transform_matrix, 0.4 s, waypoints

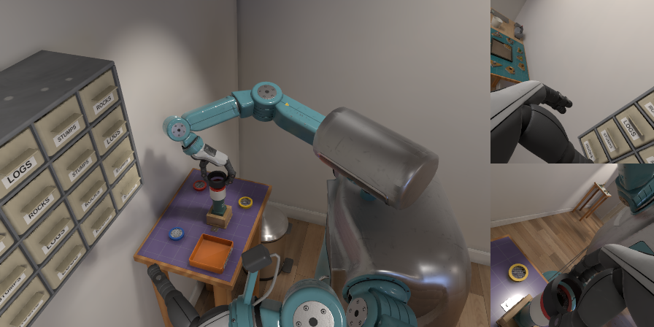R 475 -252 196, 0 0 -100, -100 0 0, 53, tips 15 12 125, 22 80 126, 4 80 125. L 444 384 555, 89 -43 -15, -40 -89 21, 96, tips 15 12 123, 21 -106 124, 4 -106 125. Base. Camera 272 578 971, 10 -76 -64, -99 -13 0
right matrix: 0.003 -1.000 -0.002 0.475 -1.000 -0.003 -0.005 -0.252 0.005 0.002 -1.000 0.196; gripper: 0.053; thumb: 0.015 0.012 0.125; index: 0.022 0.080 0.126; middle: 0.004 0.080 0.125
left matrix: 0.224 -0.398 0.890 0.444 0.132 -0.892 -0.432 0.384 0.966 0.215 -0.147 0.555; gripper: 0.096; thumb: 0.015 0.012 0.123; index: 0.021 -0.106 0.124; middle: 0.004 -0.106 0.125
base: 0.000 0.000 0.000

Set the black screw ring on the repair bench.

right matrix: -0.429 -0.903 -0.004 0.506 -0.903 0.429 -0.003 -0.267 0.005 0.002 -1.000 0.205; gripper: 0.038; thumb: 0.016 0.025 0.123; index: 0.021 0.072 0.125; middle: 0.005 0.076 0.124
left matrix: 0.224 -0.398 0.890 0.444 0.133 -0.892 -0.432 0.384 0.966 0.215 -0.147 0.555
